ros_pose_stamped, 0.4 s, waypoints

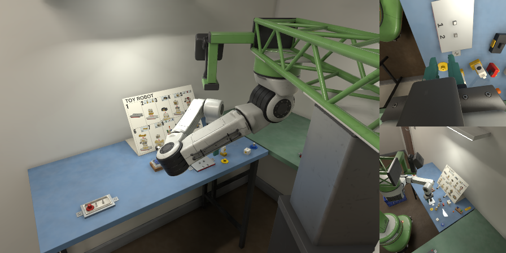R 554 146 81, 2 -4 -100, 84 54 0, 22. Base. Camera -423 299 733, 88 -4 -47, -4 -100 1
pose: {position: {x: 0.5537, y: 0.1458, z: 0.0810}, orientation: {x: 0.482, y: 0.876, z: -0.013, w: 0.020}}
gripper: {position: 0.0222}
base: {forward: 0.0000, left: 0.0000, turn_left: 0.000}

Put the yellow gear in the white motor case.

pose: {position: {x: 0.5770, y: 0.0881, z: 0.0794}, orientation: {x: 0.482, y: 0.875, z: -0.019, w: 0.031}}
